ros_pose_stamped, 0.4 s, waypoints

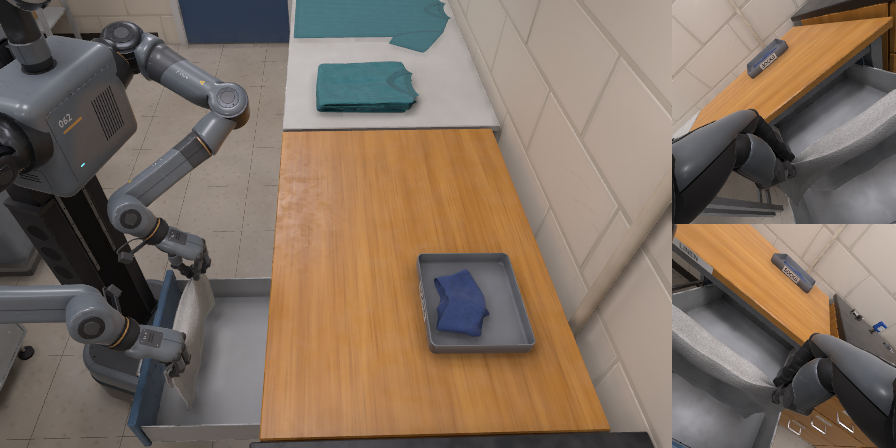R 440 -335 892, 0 -1 -100, 95 32 -1, 2, tips 16 32 124, 24 50 125, 6 50 125, -13 47 121. L 370 -119 893, 1 0 -100, -94 -33 -1, 1, tips 17 -34 124, 24 -51 125, 6 -53 126, -13 -48 121. Base. Camera 912 -705 1855, -20 65 -74, 95 30 0
right_pose: {position: {x: 0.4398, y: -0.3353, z: 0.8918}, orientation: {x: 0.583, y: 0.813, z: -0.004, w: 0.000}}
right_gripper: {position: 0.0018}
right_thumb: {thumb_x: 0.0161, thumb_y: 0.0317, thumb_z: 0.1240}
right_index: {index_x: 0.0237, index_y: 0.0497, index_z: 0.1247}
right_middle: {middle_x: 0.0056, middle_y: 0.0502, middle_z: 0.1254}
right_ring: {ring_x: -0.0126, ring_y: 0.0474, ring_z: 0.1209}
left_pose: {position: {x: 0.3703, y: -0.1191, z: 0.8934}, orientation: {x: -0.816, y: 0.578, z: -0.003, w: 0.002}}
left_gripper: {position: 0.0014}
left_thumb: {thumb_x: 0.0165, thumb_y: -0.0340, thumb_z: 0.1240}
left_index: {index_x: 0.0238, index_y: -0.0507, index_z: 0.1250}
left_middle: {middle_x: 0.0056, middle_y: -0.0530, middle_z: 0.1257}
left_ring: {ring_x: -0.0126, ring_y: -0.0479, ring_z: 0.1214}
base: {forward: 0.0000, left: 0.0000, turn_left: 0.000}

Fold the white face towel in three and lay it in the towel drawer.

right_pose: {position: {x: 0.4590, y: -0.3291, z: 0.8718}, orientation: {x: 0.583, y: 0.813, z: -0.004, w: 0.000}}
right_gripper: {position: 0.0000}
right_thumb: {thumb_x: 0.0222, thumb_y: 0.0737, thumb_z: 0.1031}
right_index: {index_x: 0.0217, index_y: 0.0262, index_z: 0.1125}
right_middle: {middle_x: 0.0056, middle_y: 0.0368, middle_z: 0.1180}
right_ring: {ring_x: -0.0130, ring_y: 0.0473, ring_z: 0.1209}
left_pose: {position: {x: 0.3895, y: -0.1122, z: 0.8733}, orientation: {x: -0.816, y: 0.579, z: -0.003, w: 0.001}}
left_gripper: {position: 0.0000}
left_thumb: {thumb_x: 0.0225, thumb_y: -0.0749, thumb_z: 0.1030}
left_index: {index_x: 0.0217, index_y: -0.0252, index_z: 0.1118}
left_middle: {middle_x: 0.0056, middle_y: -0.0396, middle_z: 0.1182}
left_ring: {ring_x: -0.0122, ring_y: -0.0479, ring_z: 0.1214}
base: {forward: -0.0001, left: 0.0000, turn_left: 0.000}
